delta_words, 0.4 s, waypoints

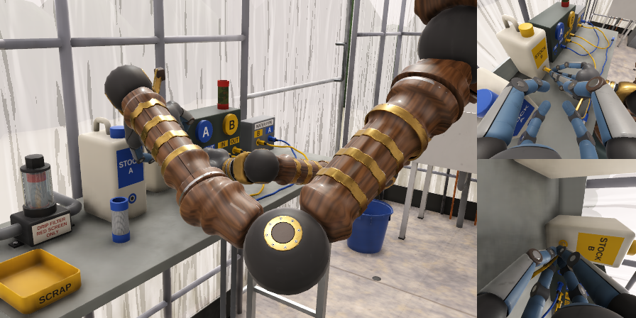R -141 406 1180, -71 31 63, 29 -69 66, 4, tips 0 -10 181, 11 -1 183, -2 13 182, -10 1 184. L -158 282 1034, 12 59 80, 76 -57 30, 43, tips 0 32 179, 32 0 179, 0 -31 178, -32 0 178. Base. Camera 462, 1 29 96, 100 -2 0

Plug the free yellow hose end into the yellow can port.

R left 15 up 2 away 14 tipaway 0 close 4t500511494i486501492m502485492r516499492 L right 0t500499500i501500500m500500500r501500500 B500500500
